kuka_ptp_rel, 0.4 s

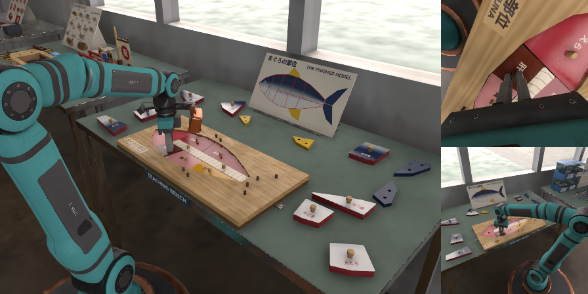R joints -9 -17 129 0 68 64, 450 61 38, 0 0 -100, 82 57 0, 11. Base. Camera -371 -709 663, 72 49 -49, 55 -83 -3

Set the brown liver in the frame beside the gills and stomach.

PTP_REL {A1 0.02, A2 0.03, A3 0.29, A4 0.00, A5 -0.32, A6 -0.02}
GRIP(0.0)
